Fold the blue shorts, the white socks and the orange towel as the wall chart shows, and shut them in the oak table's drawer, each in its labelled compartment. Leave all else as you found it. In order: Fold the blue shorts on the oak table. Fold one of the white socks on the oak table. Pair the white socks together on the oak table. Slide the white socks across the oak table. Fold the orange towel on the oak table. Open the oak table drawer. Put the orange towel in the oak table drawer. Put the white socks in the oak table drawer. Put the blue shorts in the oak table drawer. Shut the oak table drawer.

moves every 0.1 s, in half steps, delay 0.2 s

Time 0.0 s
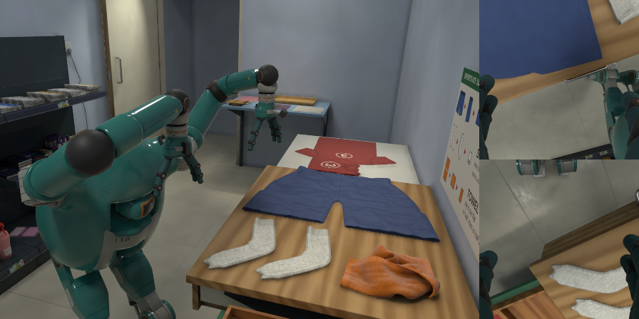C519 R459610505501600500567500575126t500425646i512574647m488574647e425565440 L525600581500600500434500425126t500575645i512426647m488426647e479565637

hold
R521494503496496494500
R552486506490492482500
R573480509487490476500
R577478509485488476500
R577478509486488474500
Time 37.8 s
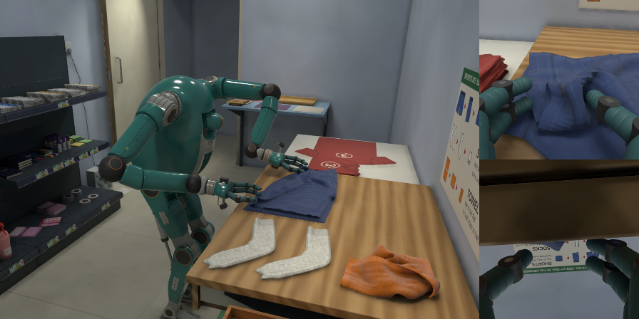C519 R516646570596504471529500596055t500463645i512536646m488536647e394620562 L570648644593524472471500404055t500537645i512465646m488465647e538577706

R480484500503500508500 L482486510503500508500
R476476505503500512500 L478476510504500511500
R475478506504500515500 L475478511503500512500
R474478504504500515500 L475478511503500512500
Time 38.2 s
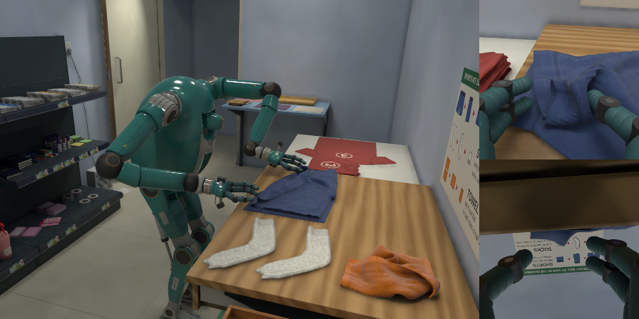C519 R513645570596506471529500596055t500463645i512536646m488536647e392616560 L568646646592526472471500404055t500537645i512465646m488465647e538574707

R474476504504500515500 L475476511503500512500
R475476506505500513500 L474476510503500512500
R477480507505500513500e479464502 L475478511503500512500
R481484503504500511500e451518531 L481482509504500511500
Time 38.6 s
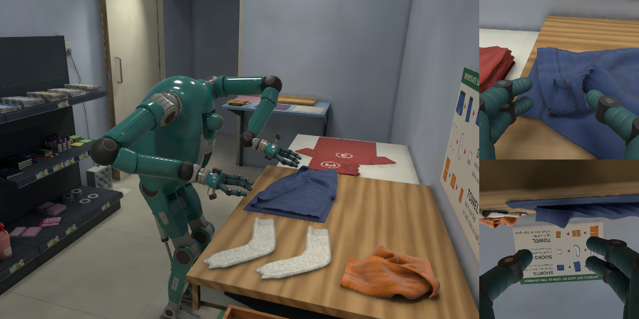C519 R507640571594518472529500596055t500463645i512536646m488536647e391602555 L562642649589535473471500404055t500537645i512465646m488465647e539567710

Re456532529 L489490504
R496498498
hold
hold
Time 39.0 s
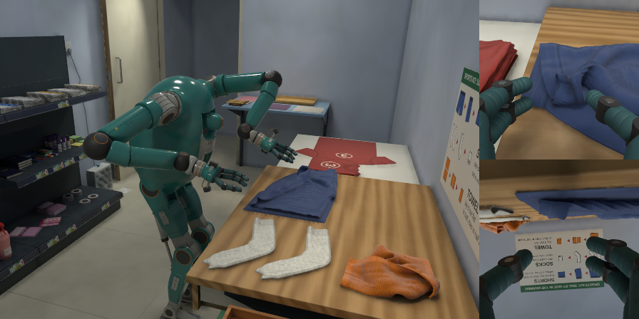C519 R504637572593526473529500596055t500463645i512536646m488536647e384600558 L558638651587542474471500404055t500537645i512465646m488465647e539562713

hold
hold
R501498498496494509500t500503500i500497500m500497500e535428467 L503498499497492507500t500497500i500503500m500503500
R503496497493488516500t500505500i500495500m500495500e556382455 L505498498494484513500t500495500i500505500m500505500
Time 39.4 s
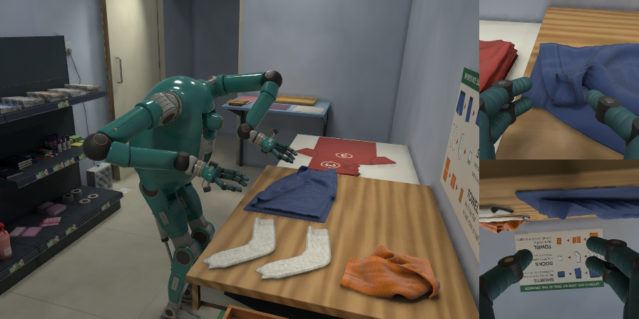C519 R504637572593525473528500596055t500463645i512536646m488536647e384600559 L558638651587542474471500404055t500537645i512465646m488465647e539563712

R506496496491484520500t500505500m500495500 L508496497491480516500t500495500m500505500
R507500494492482523500t500505500i500495500m500495500 L505502498492478518500i500502500m500502500
R507492494490480522500t500502500i500499500m500499500 L508486497490478517500t500490498i500507499m500508499
R507496494490478522500t500510498i500493499m500493499 L508494497491478520500t500497500i500502500m500502500
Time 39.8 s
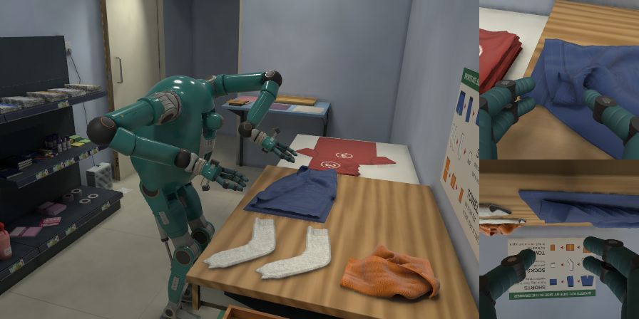C519 R504637571592533478521506598048t500467645i512532646m488532647e392583552 L559639650585548480480495402048t500533645i512468646m488468647e539563713

R509496495490478522500t500503500i500498500m500498500 L508496497491478520500t500501500
R510496493491480525500t500509498i500492499m500492499 L508494497491476520500t500504501
R510496493491480525500t500497501i500500501m500501501 L508494497491476520500m500498500
R511494496490478522500e514472502 L508496497489476519500i500499500m500499500
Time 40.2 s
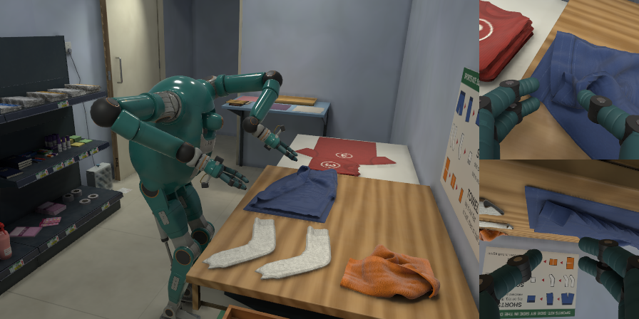C519 R506636570588547490503515599036t500474645i512527646m488527646e396568552 L561637650580559491498486401040t500528645i512471646m488472646e540563715

R509494495491480520500m500503500e513482501 L510496498489478519500
R510494493491482520500e513488499 L508494497492480518500
R510496493491482520500e514492498 L508494497492480518500
R509496495490480522500e517496497 L508496497492478518500
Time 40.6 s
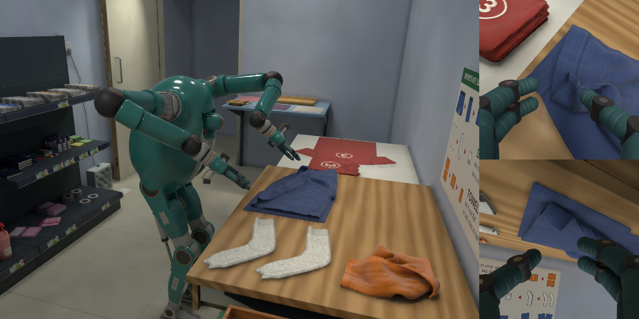C519 R507636570580560498487521597037t500473645i512527647m488527647e400561553 L562636650573569499516481403043t500531646i512471646m488470647e540564716

R509496495490478522500e521494496 L510494498489478519500
R510498498489478524500e528494495 L508496497491478520500
R510498498489478524500e531496494 L510494498491476520500
R510498498491478525500e534498493 L510494498489476519500
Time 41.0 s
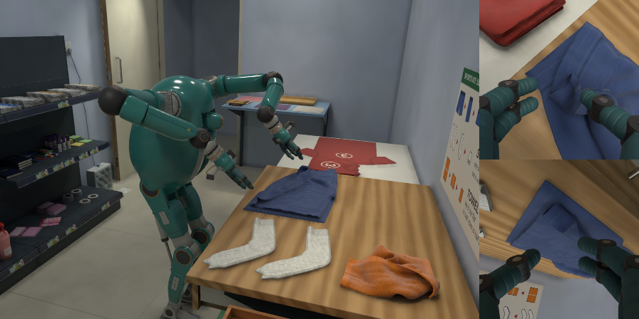C519 R509635568570571503471524592039t500472646i512527647m488528646e403560552 L564635649562578505534478409043t500531646i512470646m488470647e541565717

R509496495492478523500 L510494498489478519500
R508498497491478525500 L510496498491478520500
R510496498489478524500 L510494498492478518500
R511498496490478522500 L510496498491476520500
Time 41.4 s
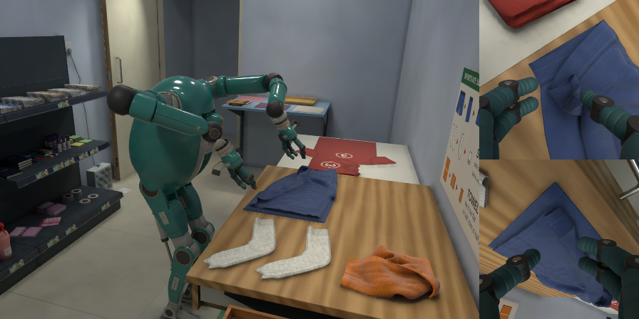C519 R511635568553584509450523583039t500472646i512527647m488528646e411559551 L566634649547588508555478419043t500531646i512470646m488470647e541567718

R511500496490480522500e553480504 L512496499491476520500
R511498496489480524500e558470508 L510494498489478519500e498502499
R511496496489480524500e560470512 L509494500490478517500e502506501
R509500495489480524500 L509502500491476520500e504514500
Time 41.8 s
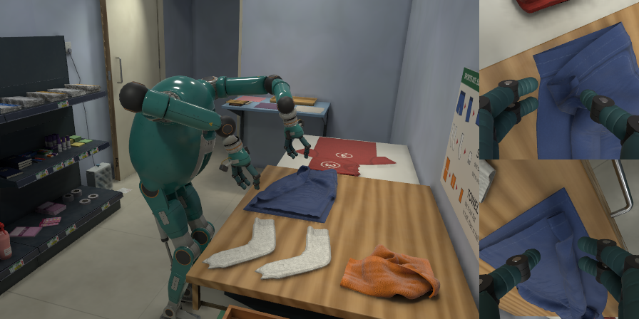C519 R513635567537592509434519572039t500472646i512527647m488528646e421556551 L568633649532594509571483432043t500531646i512470646m488470647e541568718

R511498496490478522500 L512494499491476520500
R511496494490478522500 L512490499489478519500
R511498496489480524500 L509496500489478519500
R510498498489480524500 L509498500491476520500
